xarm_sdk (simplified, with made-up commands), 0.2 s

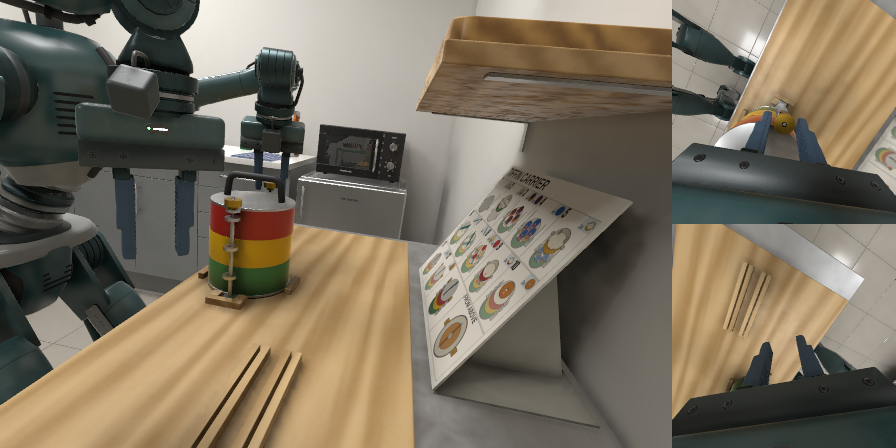R 435 -298 1001, 0 0 -100, -76 -65 0, 34. L 410 85 1003, -7 23 -97, 96 27 -1, 34. Base. Camera 650 -600 1127, -14 96 -26, 98 18 11
right.set_servo_cartesian([435.0, -298.2, 1000.6, 179.7, 0.0, -49.8])
right.set_gripper_position(264)
left.set_servo_cartesian([410.3, 84.9, 1002.5, -179.5, -13.7, 105.3])
left.set_gripper_position(265)
base.move(0.0, 0.0, 0.0)

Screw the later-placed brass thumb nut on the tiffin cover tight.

right.set_servo_cartesian([434.9, -298.3, 1001.1, 179.7, 0.0, -49.8])
left.set_servo_cartesian([410.3, 85.2, 1003.5, -179.4, -12.6, 104.7])
left.set_gripper_position(304)
base.move(0.2, 0.0, 0.0)
